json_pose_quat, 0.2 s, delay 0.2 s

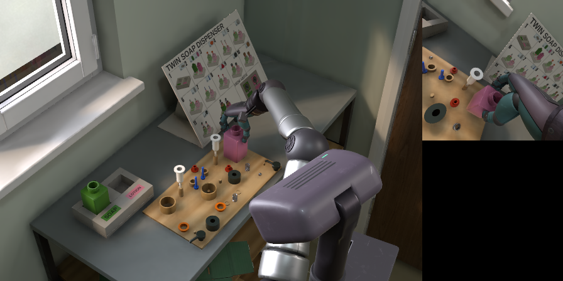R 426 -585 98, 0 0 -100, 98 -21 0, 52, tips 16 13 124, 23 80 125, 7 80 125, -10 41 58, -22 41 52. Base. Camera -155 716 1354, 34 -66 -67, -89 -45 -1
{"arm": {"position": [0.426, -0.585, 0.098], "rotation": [0.001, -0.778, -0.628, -0.002], "gripper": 0.052, "thumb": [0.016, 0.013, 0.124], "index": [0.023, 0.080, 0.125], "middle": [0.007, 0.080, 0.125], "ring": [-0.010, 0.041, 0.058], "little": [-0.022, 0.041, 0.052]}, "base": [0.000, 0.000, 0.000]}

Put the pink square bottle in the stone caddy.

{"arm": {"position": [0.426, -0.585, 0.163], "gripper": 0.037, "thumb": [0.016, 0.032, 0.122], "index": [0.023, 0.071, 0.125], "middle": [0.006, 0.070, 0.124], "ring": [-0.010, 0.042, 0.056], "little": [-0.021, 0.041, 0.052]}}
